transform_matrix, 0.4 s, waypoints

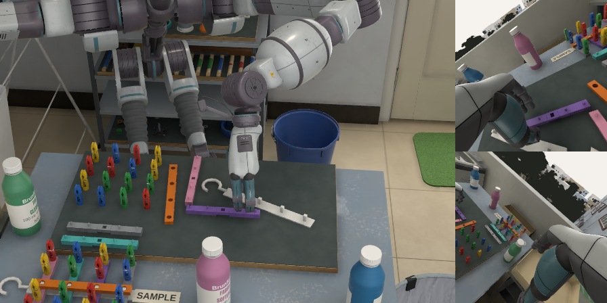R 550 -479 362, 0 0 -100, 100 0 0, 119, tips 21 -14 152, 30 130 154, 6 130 155. L 843 50 73, 0 1 -100, -99 16 0, 42, tips 21 -28 153, 30 -89 154, 6 -91 154. Camera 2087 -288 1240, -76 19 -63, 25 97 -1
right matrix: 0.001 1.000 0.001 0.550 1.000 -0.001 0.000 -0.479 0.000 0.001 -1.000 0.362; gripper: 0.119; thumb: 0.021 -0.014 0.152; index: 0.030 0.130 0.154; middle: 0.006 0.130 0.155
left matrix: -0.159 -0.987 -0.003 0.843 -0.987 0.159 0.005 0.050 -0.005 0.004 -1.000 0.073; gripper: 0.042; thumb: 0.021 -0.028 0.153; index: 0.030 -0.089 0.154; middle: 0.006 -0.091 0.154

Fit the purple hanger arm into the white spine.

right matrix: 0.001 1.000 0.001 0.550 1.000 -0.001 -0.001 -0.479 -0.001 0.001 -1.000 0.363
left matrix: -0.348 -0.937 0.003 0.846 -0.937 0.348 -0.001 0.041 0.000 -0.004 -1.000 0.066; gripper: 0.037; thumb: 0.021 -0.033 0.152; index: 0.030 -0.085 0.154; middle: 0.006 -0.089 0.154
